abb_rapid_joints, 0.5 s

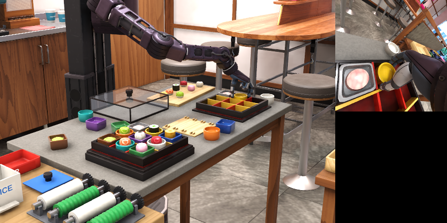R joints 58 9 -76 60 44 -46 25, 598 56 49, 0 0 -100, 86 52 0, 58, tips 12 4 105, 20 75 105, 6 73 105, -9 35 47, -18 35 43. Torso joints 750. Base. Camera 1085 -1774 607, -39 86 -32, 91 41 -1
MoveAbsJ [58.2,9.0,-76.3,59.7,43.9,-46.2,25.4], vmax, fine, tool0;
g_MoveTo 57.7;
Set_thumb [12.2,3.7,105.2];
Set_index [20.0,74.5,105.3];
Set_middle [5.9,73.4,105.1];
Set_ring [-8.6,35.0,47.2];
Set_little [-18.2,34.8,43.0];
Set_torso [750.4];
Set_base [0.0,0.0,0.0];

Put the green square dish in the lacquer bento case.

MoveAbsJ [57.4,27.1,-76.4,85.8,44.9,-51.8,28.5], vmax, fine, tool0;
g_MoveTo 59.6;
Set_thumb [12.3,3.4,104.8];
Set_index [20.0,75.6,105.4];
Set_middle [5.3,75.0,105.1];
Set_ring [-8.5,33.9,53.5];
Set_little [-17.9,33.1,47.8];
